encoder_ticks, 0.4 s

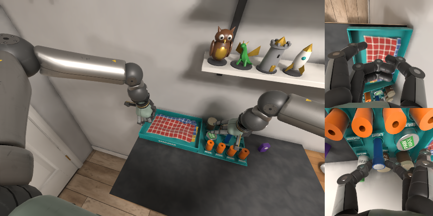R joints 88 38 -96 103 -71 -28 62, 622 -166 102, 45 0 -89, 1 100 0, 24, tips 0 -22 145, 23 88 141, 0 19 146, -23 79 145. L joints 110 44 -122 110 -60 -9 -28, 578 241 116, 31 0 -95, 95 -1 31, 0, tips 0 22 137, 23 -32 146, 0 20 110, -23 20 110. Torso joints 790. Base. Camera 135 26 651, 69 22 -69, 31 -95 0
3049,2476,957,3217,1241,1735,2758,24,0,-22,145,23,88,141,0,19,146,-23,79,145,3299,2553,664,3294,1360,1951,1732,0,0,22,137,23,-32,146,0,20,110,-23,20,110,790,0,0,2048

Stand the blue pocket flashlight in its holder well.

3038,2476,953,3214,1253,1726,2751,9,0,-13,142,23,88,141,0,6,142,-23,78,145,3299,2553,664,3294,1360,1950,1732,0,0,23,137,23,-33,146,0,20,110,-23,20,111,790,0,0,2048
